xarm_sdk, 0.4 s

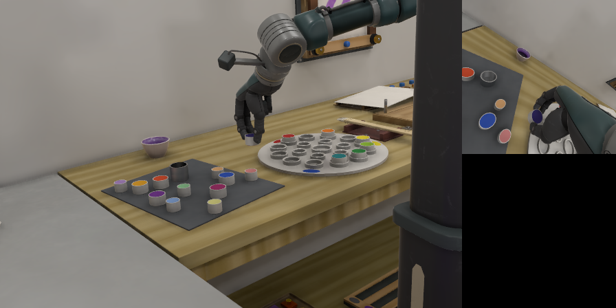R 444 -3 79, 0 1 -100, 100 0 0, 23, tips 15 28 124, 24 67 125, 6 67 125, -10 42 57, -22 41 51. Base. Camera -471 439 372, 87 -37 -31, -41 -91 -7
arm.set_servo_cartesian([443.9, -3.0, 79.2, 179.9, -0.7, 90.3])
arm.set_gripper_position(208)
arm.move_thumb(15.4, 28.1, 123.9)
arm.move_index(24.2, 66.6, 124.9)
arm.move_middle(6.4, 66.6, 125.0)
arm.move_ring(-10.2, 41.7, 56.8)
arm.move_little(-21.7, 41.5, 51.4)
base.move(0.0, 0.0, 0.0)

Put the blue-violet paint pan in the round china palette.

arm.set_servo_cartesian([422.9, -73.1, 60.4, 180.1, -0.5, 90.3])
arm.set_gripper_position(79)
arm.move_thumb(17.1, 48.0, 117.8)
arm.move_index(22.8, 57.8, 122.6)
arm.move_middle(6.1, 56.7, 121.6)
arm.move_ring(-10.4, 41.8, 56.8)
arm.move_little(-21.5, 42.1, 50.7)
base.move(0.1, 0.0, 0.0)
